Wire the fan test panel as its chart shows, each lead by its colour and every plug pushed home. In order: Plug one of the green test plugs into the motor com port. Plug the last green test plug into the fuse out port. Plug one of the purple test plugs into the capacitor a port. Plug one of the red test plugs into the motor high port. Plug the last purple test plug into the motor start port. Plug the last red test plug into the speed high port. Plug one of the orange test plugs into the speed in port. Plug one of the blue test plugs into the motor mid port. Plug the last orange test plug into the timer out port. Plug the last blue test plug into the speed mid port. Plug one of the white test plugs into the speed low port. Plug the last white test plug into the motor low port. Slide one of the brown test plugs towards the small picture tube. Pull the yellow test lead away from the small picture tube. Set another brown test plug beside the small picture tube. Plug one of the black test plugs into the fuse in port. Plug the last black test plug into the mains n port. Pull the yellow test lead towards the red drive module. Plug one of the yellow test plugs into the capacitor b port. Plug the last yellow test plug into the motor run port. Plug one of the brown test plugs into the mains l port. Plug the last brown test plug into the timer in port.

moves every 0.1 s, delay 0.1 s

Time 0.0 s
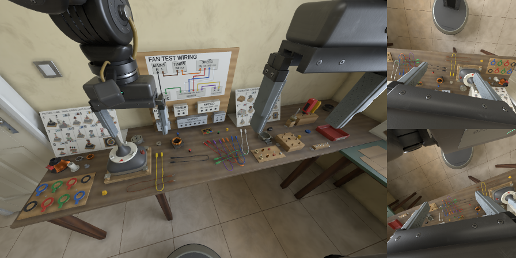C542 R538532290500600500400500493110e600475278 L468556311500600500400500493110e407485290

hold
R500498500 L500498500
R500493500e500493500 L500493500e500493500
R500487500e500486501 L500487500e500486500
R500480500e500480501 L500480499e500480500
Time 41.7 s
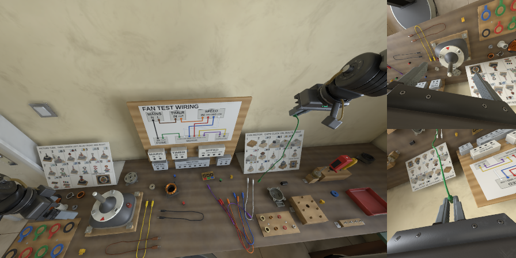C542 R594571353502583556400499507011e641514280 L383632293509598518409500542110e340555235

hold
hold
hold
hold
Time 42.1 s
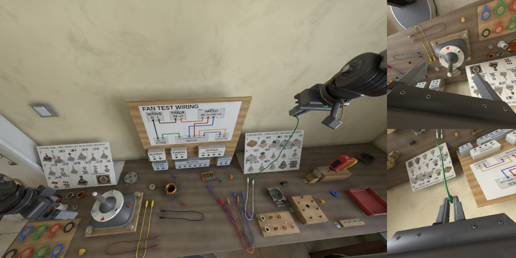C542 R594571353502583556400499507011e641514280 L383632293509598518409500542110e340555235

hold
hold
hold
hold
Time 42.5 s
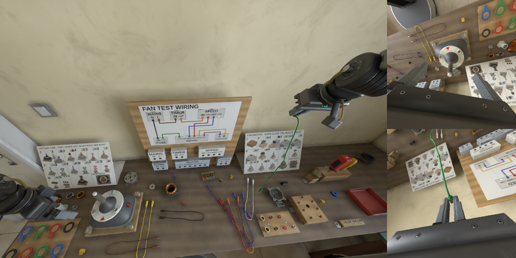C542 R594571353502583556400499507011e641514280 L383632293509598518409500542110e340555235

hold
hold
hold
hold
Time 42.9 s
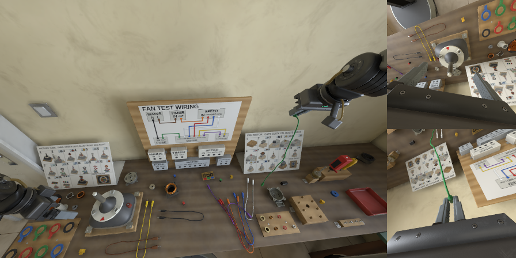C542 R594571353502583556400499507011e641514280 L383632293509598518409500542110e340555235

hold
hold
hold
hold
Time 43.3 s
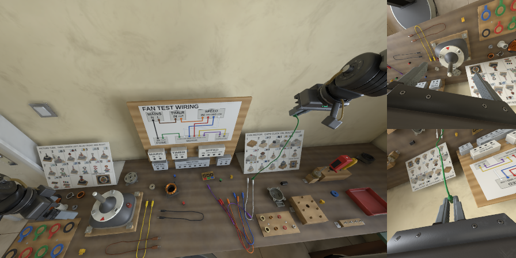C542 R594571353502583556400499507011e641514280 L383632293509598518409500542110e340555235

hold
hold
hold
hold
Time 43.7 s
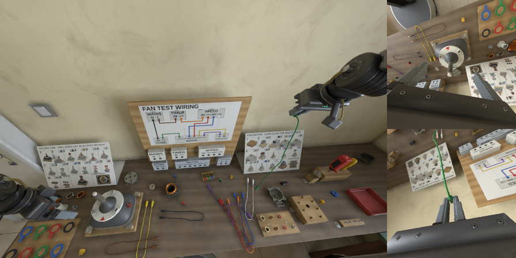C542 R594571353502583556400499507011e641514280 L383632293509598518409500542110e340555235

hold
hold
hold
hold
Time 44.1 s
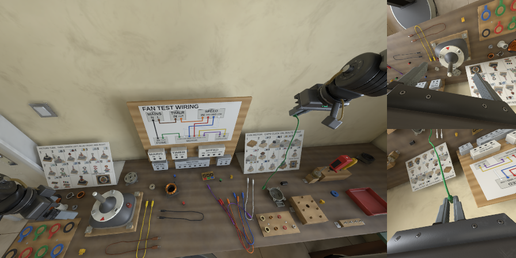C542 R594571353502583556400499507011e641514280 L383632293509598518409500542110e340555235

hold
hold
hold
hold
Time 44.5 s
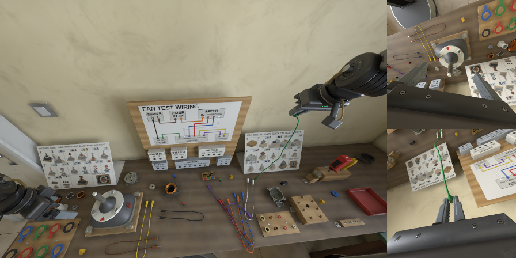C542 R594571353502583556400499507011e641514280 L383632293509598518409500542110e340555235

hold
hold
hold
hold
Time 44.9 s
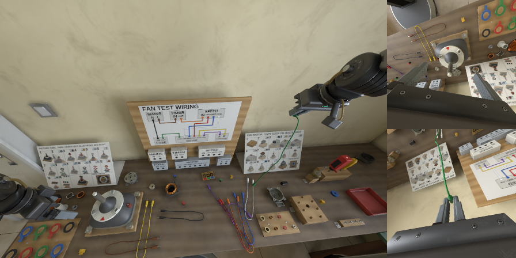C542 R594571353502583556400499507011e641514280 L383632293509598518409500542110e340555235

hold
hold
hold
hold
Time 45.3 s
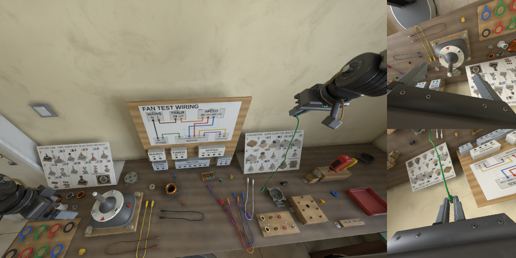C542 R594571353502583556400499507011e641514280 L383632293509598518409500542110e340555235

hold
hold
hold
hold
